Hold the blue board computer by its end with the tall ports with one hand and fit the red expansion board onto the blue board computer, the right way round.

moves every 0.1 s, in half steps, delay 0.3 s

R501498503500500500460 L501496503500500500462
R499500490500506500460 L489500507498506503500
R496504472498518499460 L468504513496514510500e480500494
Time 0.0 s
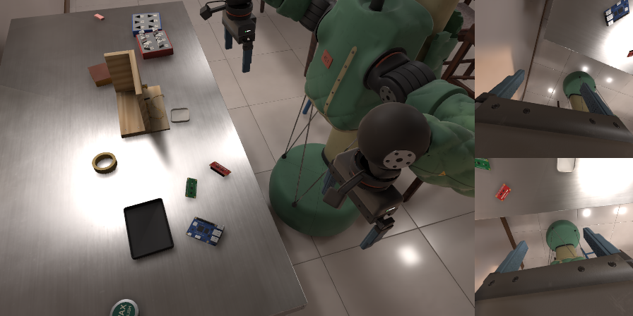C551 R500640453500600500459500591110e457604570 L549635324500600500459500591110e668623324

R489512446498530499460 L441512520495520516500e468496492
R483522421497536501466 L415522527493526519500e458478495
R482530404497540501500 L399530534492530524500e454470497
R483536407497540501500 L398534535494530525500e453476496
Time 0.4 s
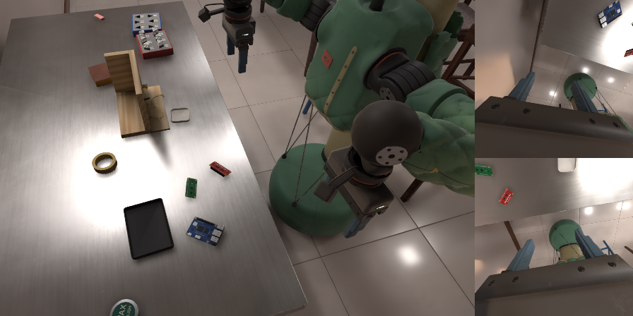C551 R498642444501600500475500597051e457603565 L539637327492600498470500596072e664623323

R483544407497542501500 L400542536496532526500e454484495
R483550414496542502500 L405550535499532525500e455494493
R484562417496542502500 L409560533500532526500e456504491
R485568422494542501500 L417568531500532526500e460514489
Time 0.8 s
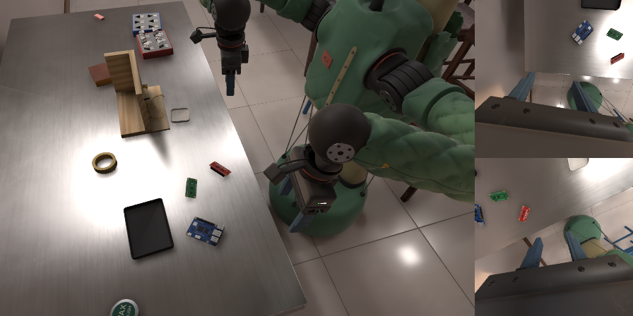C551 R493652423500600499506501600046e458602547 L517647334474597498493500600072e656617323

R487576433494542501500 L428576528503530525500e468524487
R491586443496542502500 L435584528505532526500e471532486
R491588457496540502500 L450588523506530525500e478540486
R492590467497540501500 L463590522506530525500e485548486
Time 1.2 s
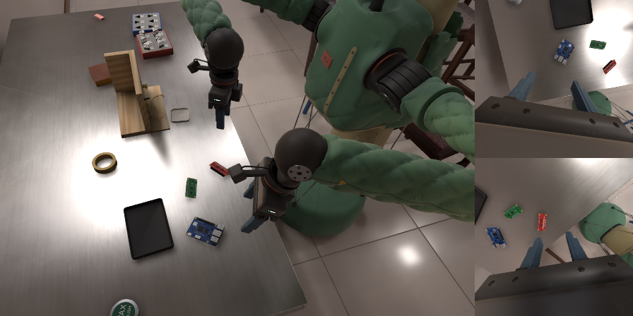C551 R490666408499600497533503594046e459606532 L501661339460592506514500599072e648620321

R497576479497532501500 L476574516504524519500e489546488
R499548490497518501500 L487550509504514512500e487542490
R501524498499508502500 L496524507503508507500e488530493
R501506503499504502500 L501508506
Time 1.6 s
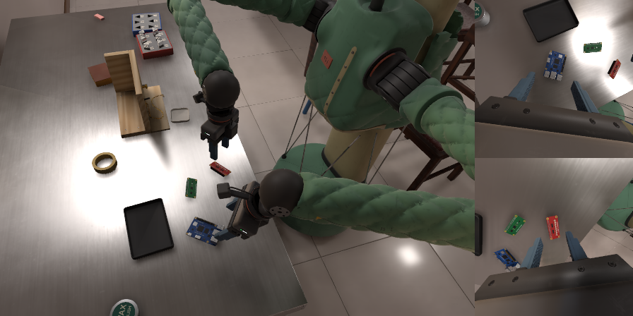C551 R488686399497600496560505580046e459613523 L492681343448583520536500593072e646629318

L502498504499500502500
R501496503
hold
hold
